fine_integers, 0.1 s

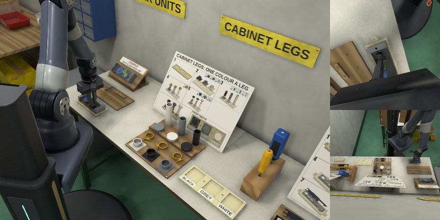R 356 -36 49, -1 0 -100, -75 67 0, 11. Base. Camera -692 -472 877, 78 7 -62, 12 -99 4
35633,-3564,4884,12792,-28608,5,1148,0,0,0

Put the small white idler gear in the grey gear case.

35692,-3533,4531,12796,-28606,6,45,0,0,0
